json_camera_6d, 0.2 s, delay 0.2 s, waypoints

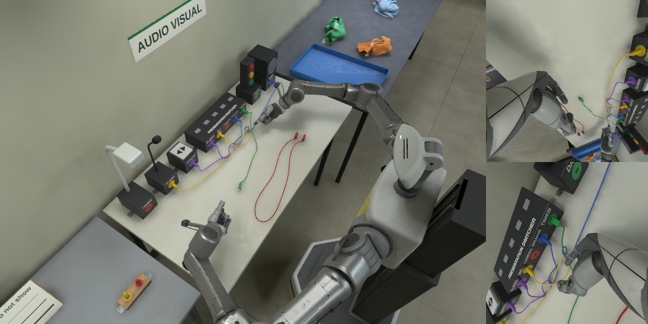R 68 -194 1560, -76 64 -8, -8 2 100, 21, tips 14 24 134, 16 77 135, 7 46 80, -11 44 71. L -74 166 1195, 29 -71 64, 2 -67 -74, 11, tips 17 -31 122, 18 -71 123, 7 -47 80, -11 -44 71. Base. Camera 1206, 0 -61 -79
{"right": {"position": [0.068, -0.194, 1.560], "rotation": [-0.642, -0.766, -0.039, -0.084, 0.020, 0.996], "gripper": 0.021, "thumb": [0.014, 0.024, 0.134], "index": [0.016, 0.077, 0.135], "middle": [0.007, 0.046, 0.080], "ring": [-0.011, 0.044, 0.071]}, "left": {"position": [-0.074, 0.166, 1.195], "rotation": [-0.958, -0.224, 0.181, 0.016, -0.668, -0.744], "gripper": 0.011, "thumb": [0.017, -0.031, 0.122], "index": [0.018, -0.071, 0.123], "middle": [0.007, -0.047, 0.080], "ring": [-0.011, -0.044, 0.071]}, "base": [0.000, 0.000, 0.000]}

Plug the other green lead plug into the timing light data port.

{"right": {"position": [0.043, -0.112, 1.504], "rotation": [-0.698, -0.480, -0.532, -0.436, -0.304, 0.847], "gripper": 0.022, "thumb": [0.015, 0.025, 0.133], "index": [0.016, 0.077, 0.135], "middle": [0.007, 0.047, 0.079], "ring": [-0.011, 0.044, 0.071]}, "left": {"position": [-0.074, 0.166, 1.195], "rotation": [-0.957, -0.227, 0.180, 0.020, -0.671, -0.741], "gripper": 0.012, "thumb": [0.017, -0.031, 0.122], "index": [0.018, -0.069, 0.123], "middle": [0.007, -0.047, 0.080], "ring": [-0.011, -0.044, 0.071]}, "base": [0.000, 0.000, 0.001]}
